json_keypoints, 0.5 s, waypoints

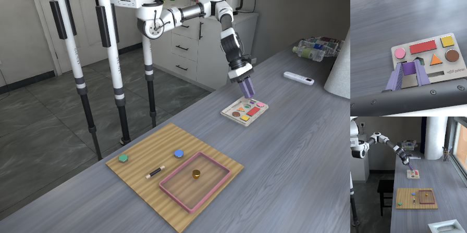R 762 -98 841, 54 -19 -82, -34 -94 0, 27. Base. Camera 838 -1024 1362, -34 73 -59, 91 42 0
{"arm": {"points": [696.4, -75.4, 939.1, 769.6, -76.3, 841.1, 753.6, -120.6, 840.9]}, "base": [0.0, 0.0, 0.000]}

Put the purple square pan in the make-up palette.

{"arm": {"points": [704.9, -56.6, 922.3, 777.6, -58.8, 824.6, 763.8, -98.7, 824.4]}, "base": [-0.2, 0.2, 0.000]}
